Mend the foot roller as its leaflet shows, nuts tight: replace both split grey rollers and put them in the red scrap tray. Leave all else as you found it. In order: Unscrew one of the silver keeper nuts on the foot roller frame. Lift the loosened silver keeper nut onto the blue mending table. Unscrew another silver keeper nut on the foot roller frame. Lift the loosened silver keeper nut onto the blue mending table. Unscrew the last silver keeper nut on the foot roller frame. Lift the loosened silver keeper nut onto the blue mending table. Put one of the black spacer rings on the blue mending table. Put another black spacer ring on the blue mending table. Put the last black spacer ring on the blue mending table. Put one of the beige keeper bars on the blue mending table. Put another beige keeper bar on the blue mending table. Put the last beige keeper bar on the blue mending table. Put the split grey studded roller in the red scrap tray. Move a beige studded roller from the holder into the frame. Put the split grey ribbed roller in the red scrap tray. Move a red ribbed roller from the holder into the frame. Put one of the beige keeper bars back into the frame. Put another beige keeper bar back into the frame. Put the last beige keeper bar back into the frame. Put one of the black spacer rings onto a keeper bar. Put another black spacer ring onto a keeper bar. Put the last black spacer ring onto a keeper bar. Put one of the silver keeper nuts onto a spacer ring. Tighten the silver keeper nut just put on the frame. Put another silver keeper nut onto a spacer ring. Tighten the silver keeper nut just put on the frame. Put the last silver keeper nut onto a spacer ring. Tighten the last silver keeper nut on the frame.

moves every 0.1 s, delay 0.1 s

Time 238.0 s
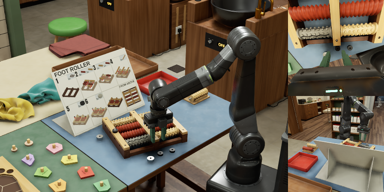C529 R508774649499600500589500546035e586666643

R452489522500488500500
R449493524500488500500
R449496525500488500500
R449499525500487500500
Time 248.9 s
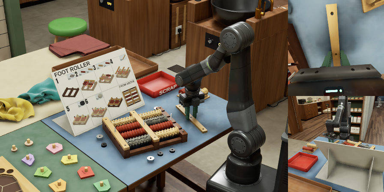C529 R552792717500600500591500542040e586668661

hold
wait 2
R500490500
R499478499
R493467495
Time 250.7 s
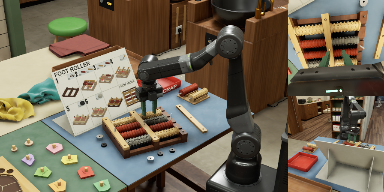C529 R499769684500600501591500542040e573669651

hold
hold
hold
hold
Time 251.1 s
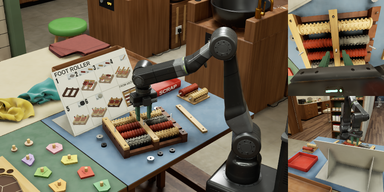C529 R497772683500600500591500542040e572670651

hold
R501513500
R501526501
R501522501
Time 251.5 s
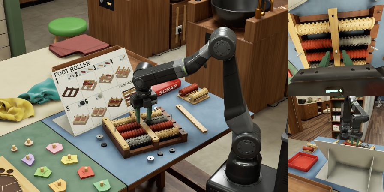C529 R497777683500600500591500542040e569671651

R501511500500501500474
R501504499
hold
hold
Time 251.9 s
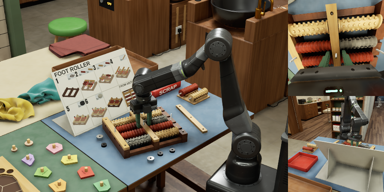C529 R497781683500600500591500542040e568671652

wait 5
R501499500
hold
R502499500
hold
hold
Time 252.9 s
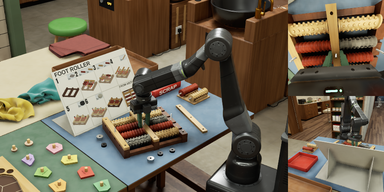C529 R497781683500600500591500542024e568671652

hold
R500491500
R500483500
R501475500
R504471503
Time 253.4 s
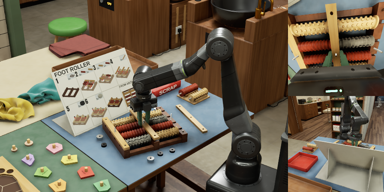C529 R497776683500600500591500542024e571670651

R518477514
R534487527
R545495536
R549499540
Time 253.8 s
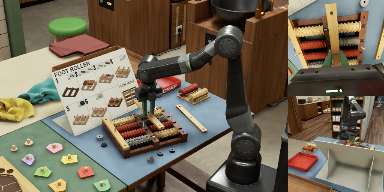C529 R504768689499600500591501542024e579668651

R551502541
R551505541
R547511538
R540518533
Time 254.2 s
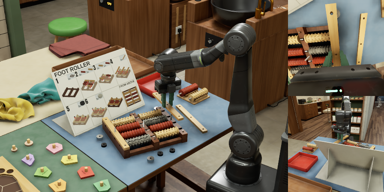C529 R529769709499600499591501542024e588666654

R524528519
R508536506
R501539501
R500537500
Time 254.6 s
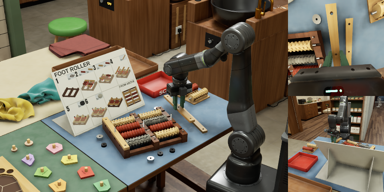C529 R537783716500600500591500542024e582668660

R501525499
R501511499500500500516
R501503499
hold
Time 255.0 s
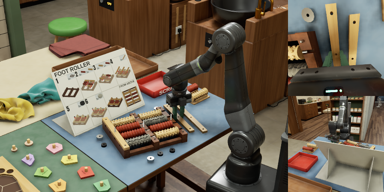C529 R537792716500600500591500542024e578669663

hold
R500499500
hold
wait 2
R500488499
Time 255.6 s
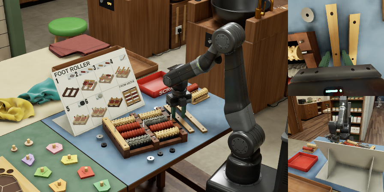C529 R537792716500600500591500542040e578669663

R500475499
R500463499
R498457498
R485466489
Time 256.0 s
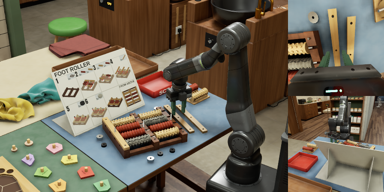C529 R537779716500600500591500542040e586667657

R469480479
R457489472
R452493468
R450496466
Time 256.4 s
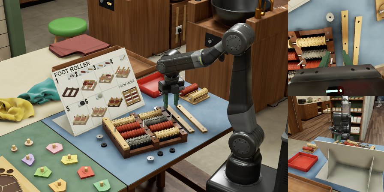C529 R522771706500600500591500542040e583667654

R449498466
R449499466
R449499465
R449500466
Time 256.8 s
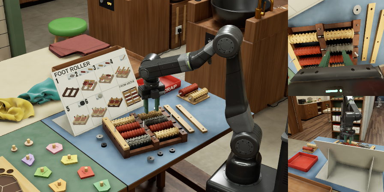C529 R500770691501600500591499542040e571670653

R449501466
R450502466
R451502467
R458504472
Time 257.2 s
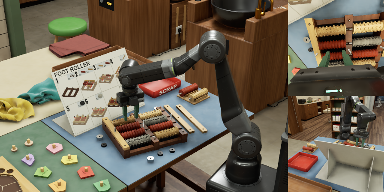C529 R477770676501600500591499542040e556676650

R469506479
R484504488
hold
hold
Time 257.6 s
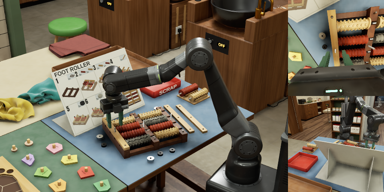C529 R466772668501600500591499542040e549679648

hold
R501513501
R501525501
R501522501
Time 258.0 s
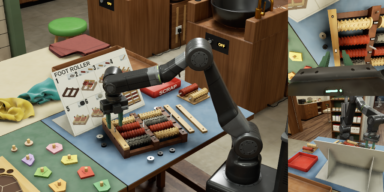C529 R466776669500600500591500542040e547680648

R501511500500500501474
R502503500
hold
R501499500
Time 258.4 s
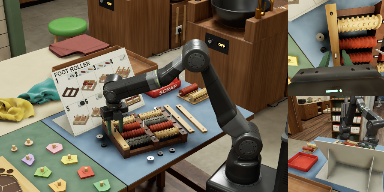C529 R466781669499600500591501542026e547681648

hold
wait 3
R501491500
R501483500
R501474500
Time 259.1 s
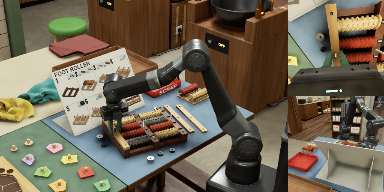C529 R466778669499600500591501542024e548680648

R501471496500499499500
R497479478500496499500
R492492458500492500500
R490508447500488500500
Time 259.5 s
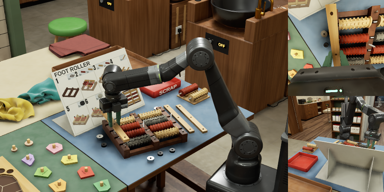C529 R465769662500600500589500546024e550679644

R490522445500486500500
R493537457500487501500
R496545473499490501500
R499538488
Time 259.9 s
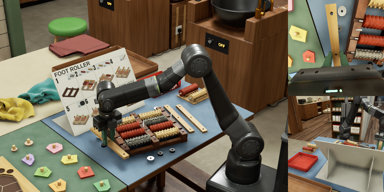C529 R460781641500600501578500562024e543683636

R500524497
R501513500
R501508501500500500516
hold
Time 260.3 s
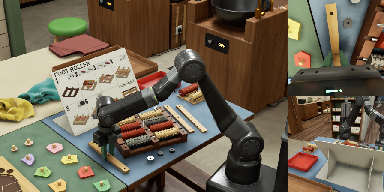C529 R460792639500600500577500564024e540686635

hold
hold
R502499500
hold
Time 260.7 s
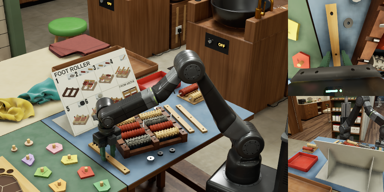C529 R460792639500600500577500564040e539686635

R501499500
hold
hold
R501487500
R501474500
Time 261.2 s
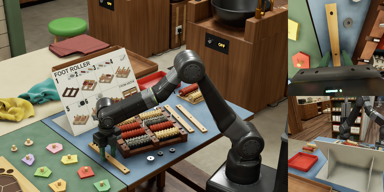C529 R460790639500600500577500564040e540685635

R502462500
R504456502500496500506
R520467511500476500500
R538483522500454500500
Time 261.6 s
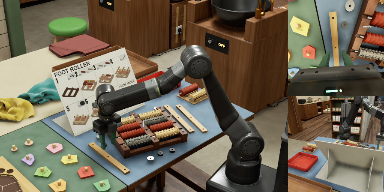C529 R463774641500600500566500575046e549679637

R550493529500445500500
R555499531500443500500
R548504527501443500500
R537507521501447500500
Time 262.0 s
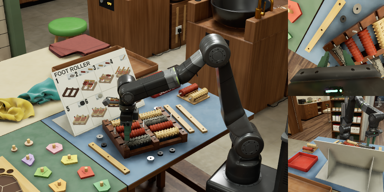C529 R485774654499600500486500599046e566671643

R521505512500467500500
R507501504500489500500
R501500500
hold
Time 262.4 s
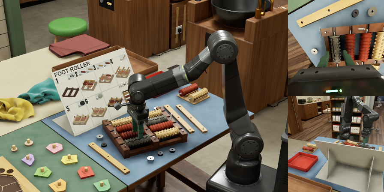C529 R490775657499600500458500591046e570670644

R501502500
R500516500
R500528500
R500523500
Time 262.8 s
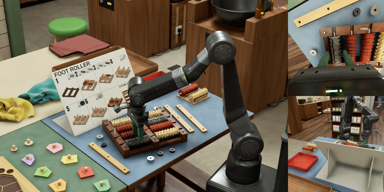C529 R490782657500600500458500591046e566671643

R500512500500499500481
hold
R501500500500500500500
hold
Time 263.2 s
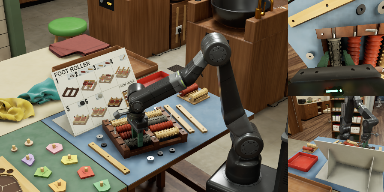C529 R490785657500600500457500591046e564672643

hold
hold
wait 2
R501488500
R501476500
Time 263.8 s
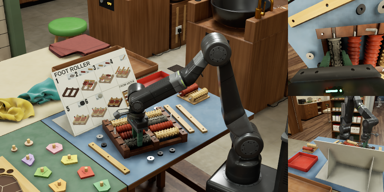C529 R490785657500600500458500591037e564672643

R501464500
R502459503
R509470519500499500500
R516486537500498500500
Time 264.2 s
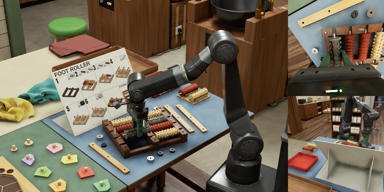C529 R491769658499600500457500590037e573669645

R520495550500498500500
R522498555500497500500
R521499557501496500500
R520499558501496500500
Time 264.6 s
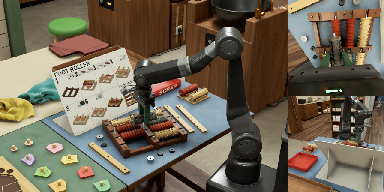C529 R499767680499600499453501588037e577668650

R518499559501497500500
R517500559501497500500
R517501559501496499500
R516501559501496499500
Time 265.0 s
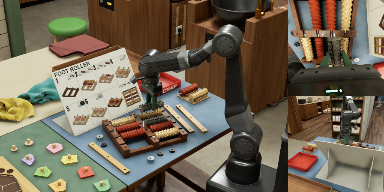C529 R507767706499600499449500586037e575670658

R514502560501496500500
R514502560501496500500
R513502560501497500500
R511502560501497500500
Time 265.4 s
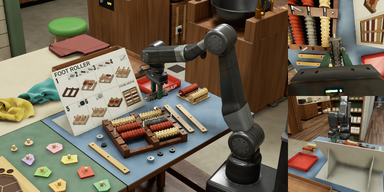C529 R513768732500600499444500583037e569674671

R510503560501496500500
R510504560501496500500
R509505559501496500500
R507506559501496500500
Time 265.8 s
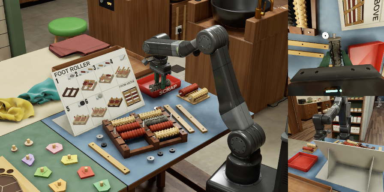C529 R518770759500600500439500579037e564682688

R506508559500497500500
R505510557500497500500
R503513546501497500500
R502515532501498500500
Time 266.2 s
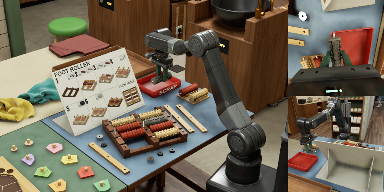C529 R520774785500600499435501576037e559695706

R501509516
hold
hold
hold
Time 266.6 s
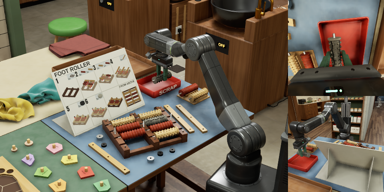C529 R520777791500600500434500575037e558699709

hold
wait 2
R499499498
hold
hold
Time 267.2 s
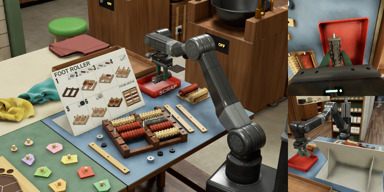C529 R520778791500600500434500575037e558699709

hold
R500518497
R499536495
R499530496
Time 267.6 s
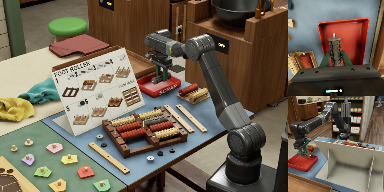C529 R520784790500600499434500575037e556700710

R500512498501499501510
R501502498
R501500498500500500500
R500499499
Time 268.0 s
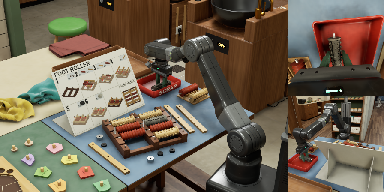C529 R520790790499600500433500575037e556700710

hold
hold
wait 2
R500492499
R500484499
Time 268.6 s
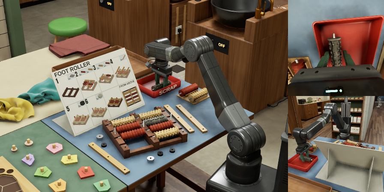C529 R519789790500600500433500575047e556700710

R500476499
R503473498
R516478491
R530486483
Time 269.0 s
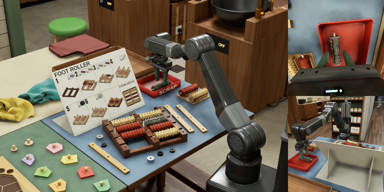C529 R521780789500600500433500575047e559696707

R541491477
R546495474
R548497474
R548499474500501500500
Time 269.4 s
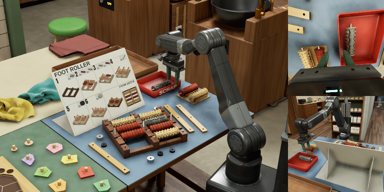C529 R539776780499600500433499575047e571684697

R548500473
R547501474
R539503478
R528505484
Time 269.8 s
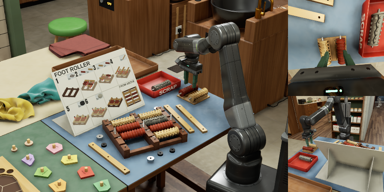C529 R560777769499600500434499575047e582676688

R515503491
R505500497
hold
hold
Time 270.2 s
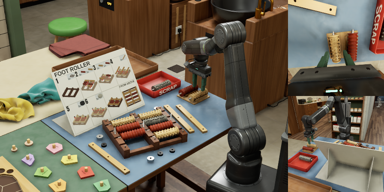C529 R566778766499600500434499575047e584675686

R500503497500499499500
R500507495
R499515496500499500500
R499521498
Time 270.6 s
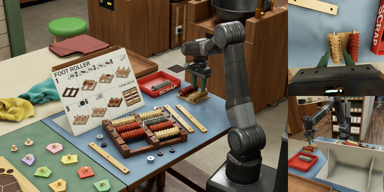C529 R566780765500600500433500575047e583675686

R500518499
R500509499501500500480
R501503499
R500501499500500500500
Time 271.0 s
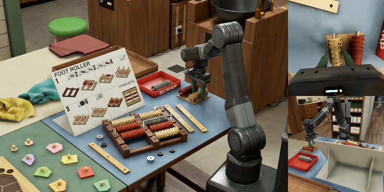C529 R565788765500600500433500574047e582677689

hold
R500500500
hold
hold
R500500499
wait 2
R500488499
